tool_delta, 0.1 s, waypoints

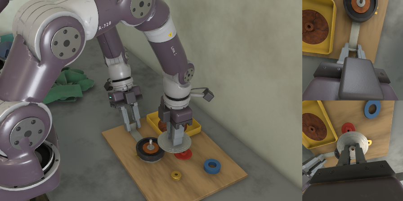R 73 687 767, 1 100 0, 42 0 -91, 20. L -53 751 894, 22 88 -41, -87 -1 -49, 26. Base. Camera 786, 1 59 81, 100 -1 0

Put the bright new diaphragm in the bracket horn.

R456460500501499488480 L500500500501500499475 B500500500
